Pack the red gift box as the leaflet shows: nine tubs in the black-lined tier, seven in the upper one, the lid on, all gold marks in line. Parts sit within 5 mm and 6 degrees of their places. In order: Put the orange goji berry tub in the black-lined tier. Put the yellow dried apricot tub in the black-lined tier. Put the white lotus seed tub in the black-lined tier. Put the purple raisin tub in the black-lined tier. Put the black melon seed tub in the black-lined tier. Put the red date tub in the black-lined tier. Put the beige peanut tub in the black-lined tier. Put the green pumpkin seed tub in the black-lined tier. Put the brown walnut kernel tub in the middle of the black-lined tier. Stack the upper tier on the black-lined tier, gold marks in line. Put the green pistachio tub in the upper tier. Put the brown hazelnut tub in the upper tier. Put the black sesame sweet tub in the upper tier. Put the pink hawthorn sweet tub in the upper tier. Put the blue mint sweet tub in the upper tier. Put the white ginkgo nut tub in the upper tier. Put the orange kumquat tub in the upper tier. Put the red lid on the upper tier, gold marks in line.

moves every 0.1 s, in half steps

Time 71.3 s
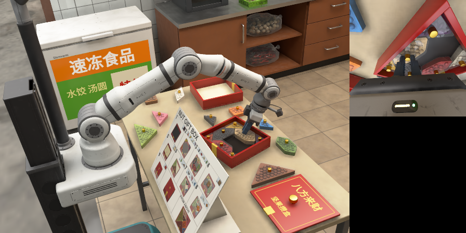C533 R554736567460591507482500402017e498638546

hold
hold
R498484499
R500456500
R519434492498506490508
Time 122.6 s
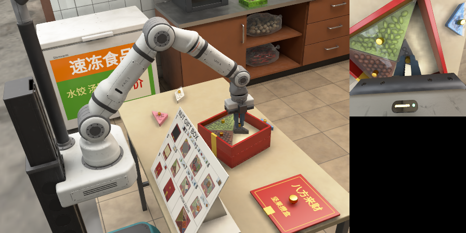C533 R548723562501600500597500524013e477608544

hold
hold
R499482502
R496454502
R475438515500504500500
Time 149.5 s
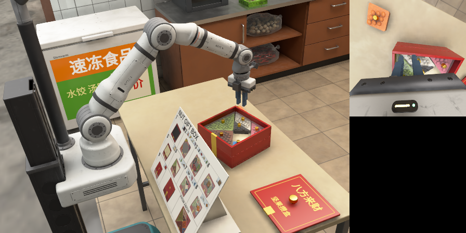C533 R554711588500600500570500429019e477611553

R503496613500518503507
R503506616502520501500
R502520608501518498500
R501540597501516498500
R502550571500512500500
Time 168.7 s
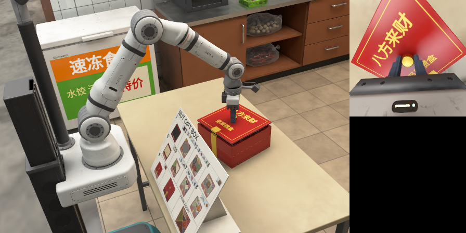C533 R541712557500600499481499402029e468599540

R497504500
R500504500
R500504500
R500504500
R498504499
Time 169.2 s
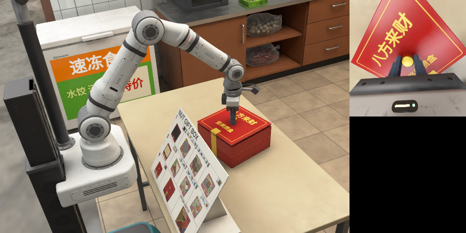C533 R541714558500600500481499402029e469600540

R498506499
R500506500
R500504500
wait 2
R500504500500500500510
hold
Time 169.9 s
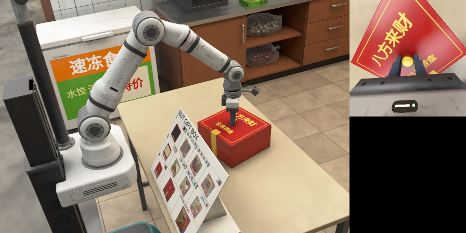C533 R541715557500600499481499402029e469601540

hold
hold
hold
hold
R500486500
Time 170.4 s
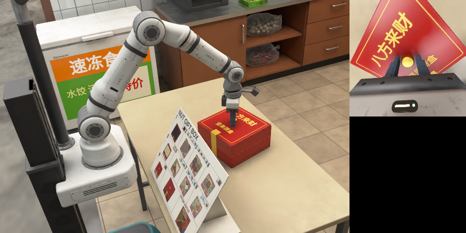C533 R541716557499600499481499402039e470601540

R500462500
R498434499500500500521
R498414499
R500412500
R500426500
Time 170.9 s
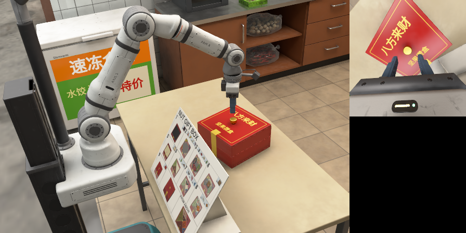C533 R541698557500600500481499402049e462595538

R500452500500500500500
R500478500
hold
hold
hold
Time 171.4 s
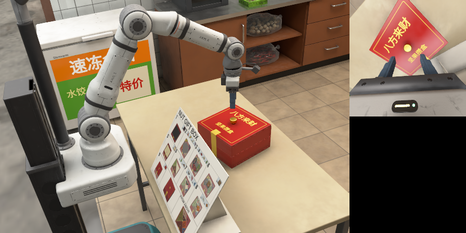C533 R541692557500600499481499402060e460594538

hold
hold
hold
hold
hold
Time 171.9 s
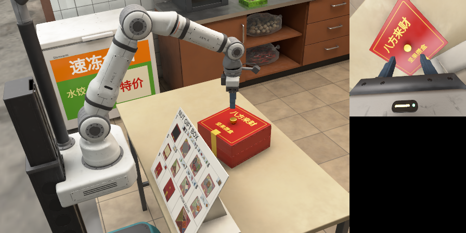C533 R541692557500600499481499402060e460594538

done
